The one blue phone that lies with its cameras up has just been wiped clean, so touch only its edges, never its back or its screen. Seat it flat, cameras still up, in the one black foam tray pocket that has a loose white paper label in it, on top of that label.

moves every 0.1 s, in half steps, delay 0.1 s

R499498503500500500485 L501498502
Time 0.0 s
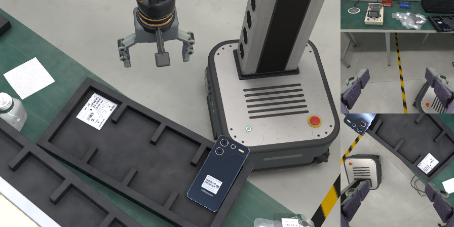C562 R494724399500600500401500487106e469617457 L683722383443560444425491566106e697661490

R505502498498502501500
R515508489494508501500
R530518474490516502500
R546528455484524503500
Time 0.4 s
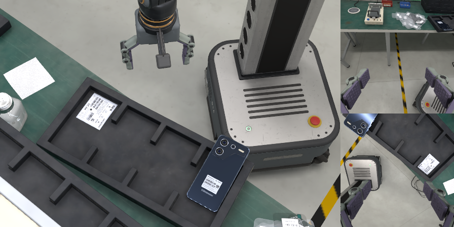C562 R495725398500600499401500489096e470622460 L683722383443560444425491566106e697661490

R563538439478530505500
R576546429476536506500
R583548421475540507500
R587550420472542506500
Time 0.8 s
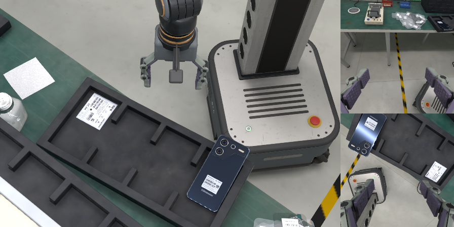C562 R504732388497599489400498506091e484650470 L683721383443560444425491566106e697661490

R586550418470542507500
R583550421470540507500
R581550422472540506500
R581548422472540506500
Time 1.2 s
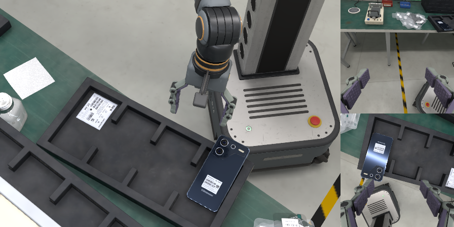C562 R518740374490596476404497529091e509671469 L683722383443560444425491566106e697661490

R574550430475536507500
R561552444478530505500
R541552464485520505500
R522546481
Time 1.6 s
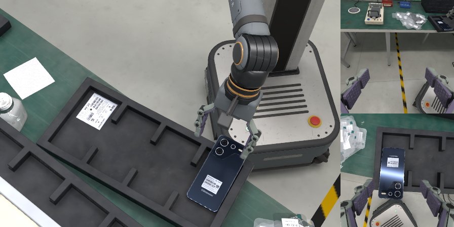C562 R529749363481592467412499548091e530678462 L683722383443560444425491566106e697661490

R508534494
hold
R496508502
hold
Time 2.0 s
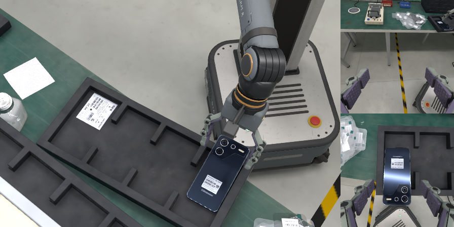C562 R531754362479591465414499550091e536679459 L683722383443560444425491566106e697661490

R498500501
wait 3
R497498503
hold
hold
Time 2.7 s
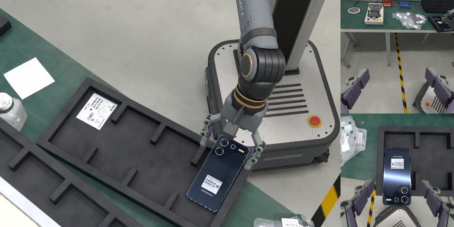C562 R531755362479591465414499550091e535678459 L683722383443560444425491566106e697661490

hold
R498500501
R496510500
R494524496
R493538494
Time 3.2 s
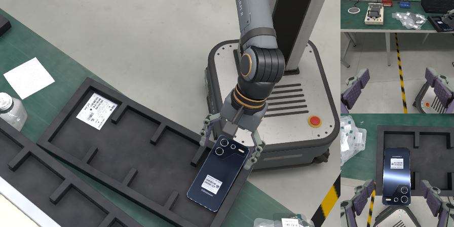C562 R531755362479591465414499550091e535678459 L683722383443560444425491566106e697661490

R495544494499500498500
R498544495
R499538498
R497530499
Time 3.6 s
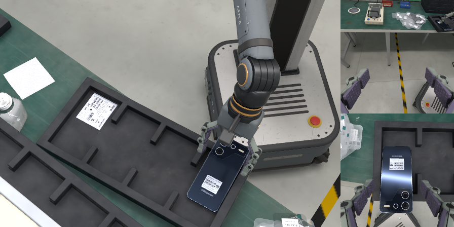C562 R530762360479591465414500550091e536678455 L683722383443560444425491566106e697661490

R498522501
R498512501
hold
hold
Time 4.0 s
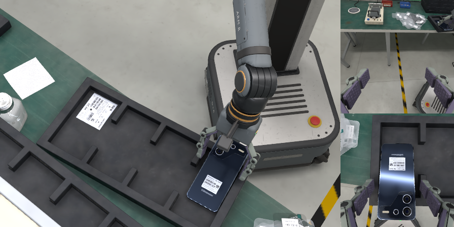C562 R530766360480591465414500550091e536678453 L683722383443560444425491566106e697661490

hold
R499498503500500500479
hold
hold
hold
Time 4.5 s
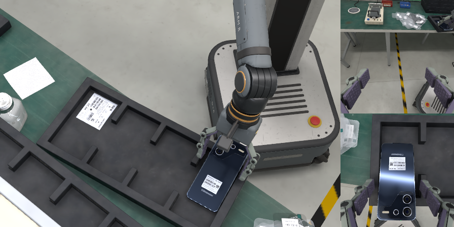C562 R530766360480591465414500550090e537678453 L683722383443560444425491566106e697661490

hold
hold
hold
R498490501500500500492
R498478501
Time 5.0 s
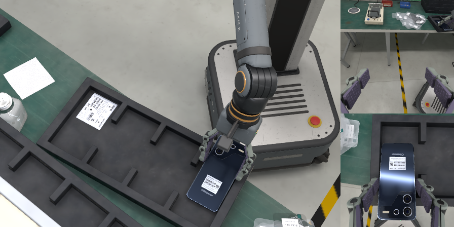C562 R530766360480591465414500550076e537678453 L683722383443560444425491566106e697661490

R498460501
R499448503
R499454503
hold
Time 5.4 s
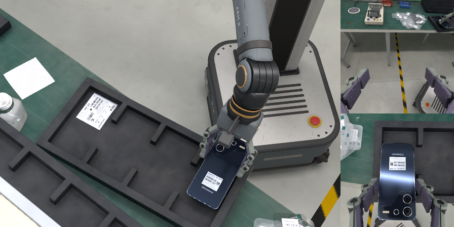C562 R530761360480591465414500550075e536678455 L683722383443560444425491566106e697661490

hold
hold
hold
hold
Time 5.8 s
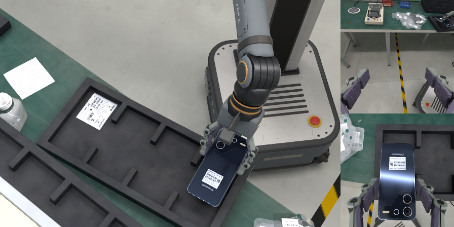C562 R530759360480591465413500550075e535678456 L683722383443560444425491566106e697661490

R484494507498500501500
R465492516496500502500
R434490529495500502500
R409490541493500503500
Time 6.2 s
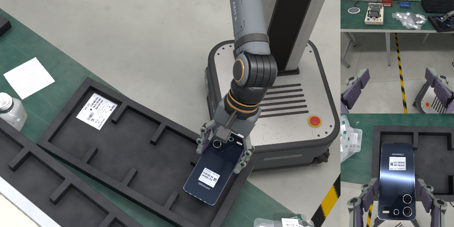C562 R527758361479591464414500550075e534678458 L683722383443560444425491566106e697661490

R384490550493500503500
R372490553491500504500
R367492555492500506500
R365494556492500506500
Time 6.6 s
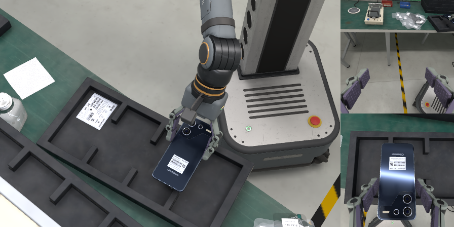C562 R509757369478589460414501550075e521676466 L683722383443560444425491566106e697661490

R365496556492500506500
R364496559492500506500
R364496559492500506500
R366496558494500505500
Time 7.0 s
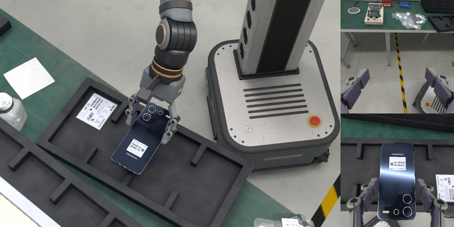C562 R487757378475586456413501550075e504668473 L683722383443560444425491566106e697661490

R370498556
R377502553
R393512546
R415522536
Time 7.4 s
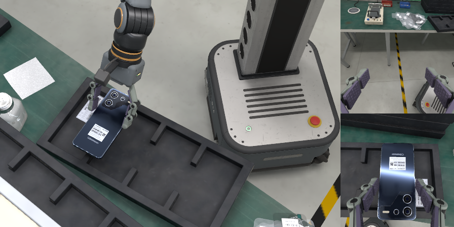C562 R466757387474585454413501550075e492659476 L683722383443560444425491566106e697661490

R443528525
R470528516
R490520507
hold
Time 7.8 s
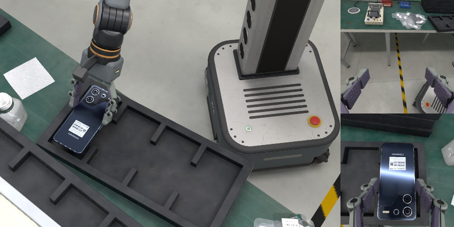C562 R457761390474585454413501550075e491658474 L683722383443560444425491566106e697661490

R501502502498500501500
hold
hold
hold
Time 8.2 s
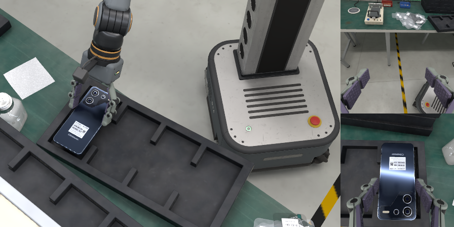C562 R457763390474585454413500550075e493660473 L683722383443560444425491566106e697661490

R503504503
R504510505499500498500
R503518503
R502522504
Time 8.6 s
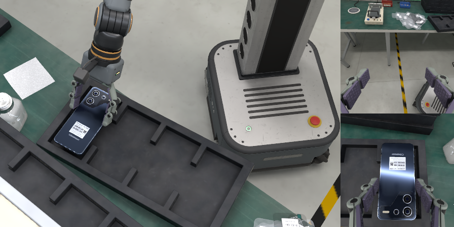C562 R457764391474585454413501550075e493660473 L683722383443560444425491566106e697661490

R501524502
R502522504
R501516502
R502510504
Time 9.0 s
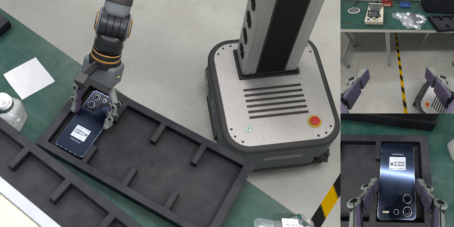C562 R457768391474585453413501550075e496663470 L683722383443560444425491566106e697661490

R501504502
hold
hold
hold
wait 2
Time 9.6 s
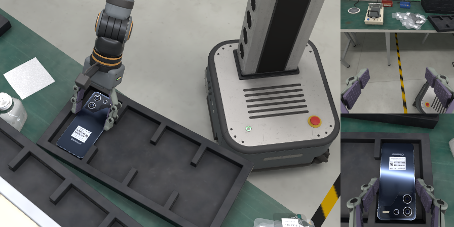C562 R457770391474585454413501550075e497664469 L683722383443560444425491566106e697661490

R501498502
hold
R503498501
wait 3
R501498502500500500510
R501498502500500500504
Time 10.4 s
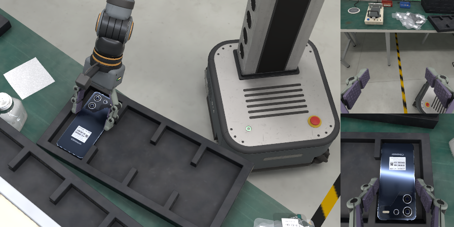C562 R458770391474585454413501550075e497664469 L683722383443560444425491566106e697661490

hold
hold
R501492502
R501480502
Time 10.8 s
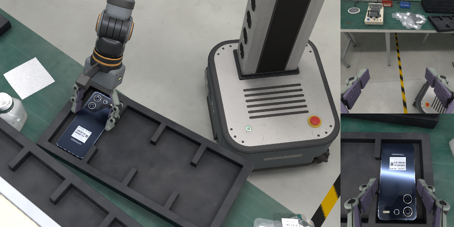C562 R458770391474585454413501550080e497664469 L683722383443560444425491566106e697661490

R499460503
R500440504
R504420509502500499500
R510404517504500498500
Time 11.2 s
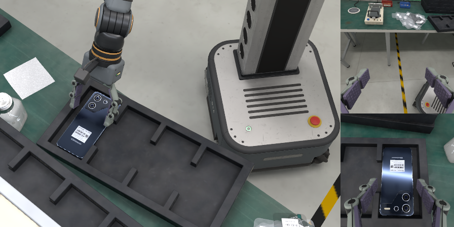C562 R457763391474585454414501550080e494661472 L683722383443560444425491566106e697661490

R516402526
R520408530505498498500
R520426530
R517444523
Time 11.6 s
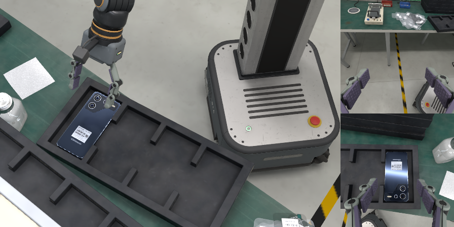C562 R459748395474586456414500550079e481645478 L683722383443560444425491566106e697661490

R514464518
R509480509502500499500
hold
hold
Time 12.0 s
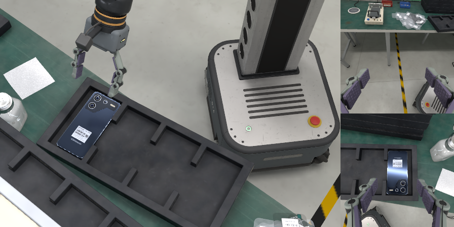C562 R461742397475586456413500550079e474633476 L683722383443560444425491566106e697661490

hold
hold
hold
hold
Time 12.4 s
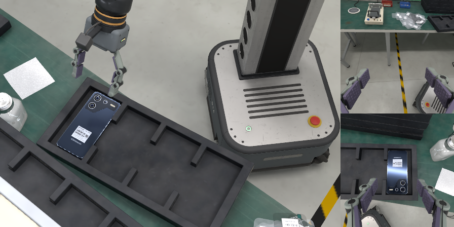C562 R461742397475587457413500550079e474632476 L683722383443560444425491566106e697661490

hold
hold
hold
hold
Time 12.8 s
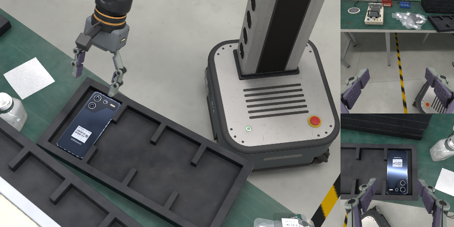C562 R461742397475587457413500550079e474632476 L683722383443560444425491566106e697661490

done
